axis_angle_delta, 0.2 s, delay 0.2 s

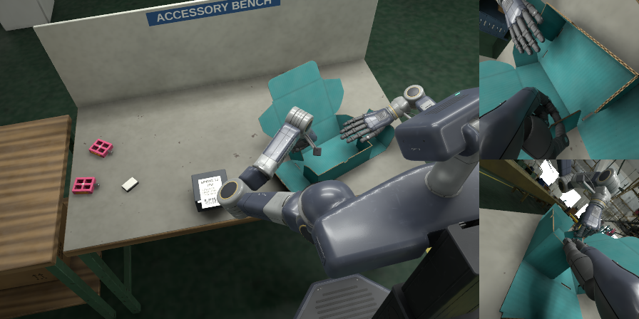R 525 -138 20, 3 41 -91, -19 90 40, 27, tips 46 106 74, 26 143 97, 4 153 102, -17 145 97, -40 123 85. L 513 122 67, 17 39 -91, -36 88 31, 0, tips 20 -38 105, 19 -53 107, 7 -45 63, -10 -42 56, -22 -41 51. Base. Camera -312 444 1172, 60 -8 -79, -22 -97 -6

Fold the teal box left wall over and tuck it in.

right position: -0.1 -0.1 -1.3; rotation: -0.69 -0.73 0.05 1.8; gripper: 3.3; thumb: 0.6 -0.6 0.7; middle: 0.0 0.0 0.0; ring: 0.0 0.0 0.0; little: 0.0 0.0 0.0
left position: -1.9 0.5 -1.5; rotation: 0.38 0.23 0.90 1.7; thumb: 0.1 -1.8 -1.1; index: 0.5 1.9 -1.5; middle: 0.0 0.0 0.0; ring: 0.0 0.0 0.0; little: 0.0 0.0 0.0
base: 0.0 0.0 0.0
